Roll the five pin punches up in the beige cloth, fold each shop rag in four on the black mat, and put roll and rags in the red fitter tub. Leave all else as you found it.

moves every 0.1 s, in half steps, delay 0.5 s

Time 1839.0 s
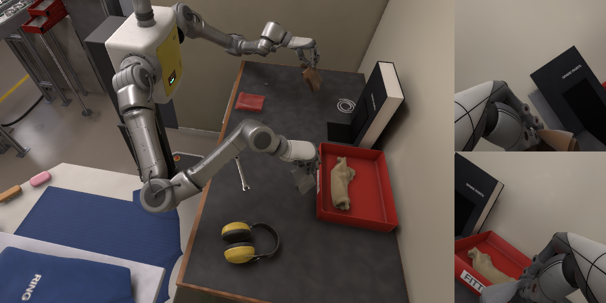C551 R564670372535594502593465490000t516538636i526553636m507556637r489551632e448674348 L596668511553582478421557523000t517459635i529448635m507445636r489449632e508690592

R467498471500506500500t502517495 Lt504470487 B502500516
R475498479500504500500t502517495 Lt504470487 B502500512
R483498486500504500500t502517495 Lt504470487 B501500509
R490498492t502517495 Lt504470487
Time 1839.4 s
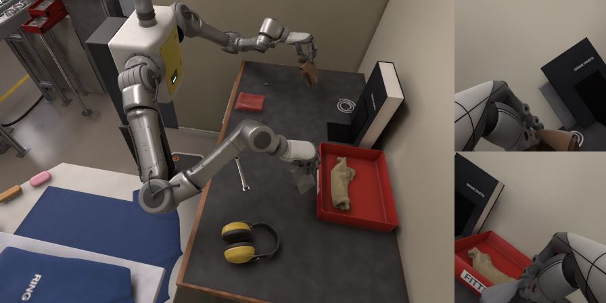C551 R564670372535594502593465490000t516538636i526553636m507556637r489551632e448672346 L596668523554582481420557518000t517459635i529448635m507445636r489449632e504690597

Rt502517495 Lt504470487
Rt502517495 Lt504470487
Rt502517495 Lt504470487
Rt502517495 Lt504470487
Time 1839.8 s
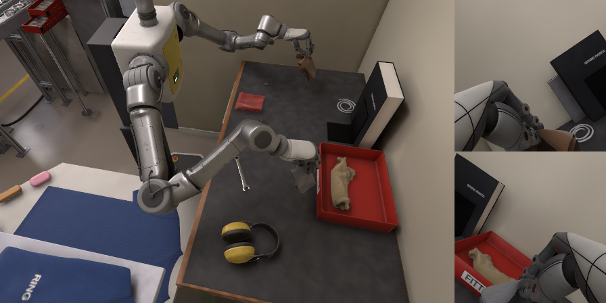C551 R564670373535594503593466490000t516538636i526553636m507556637r489551632e448671346 L595668530555582483419557515000t517459635i529448635m507445636r489449632e500690601

Rt502517495 Lt504470487
Rt502517495 Lt504470487
Rt502517495 Lt504470487
Rt502517495 Lt504470487
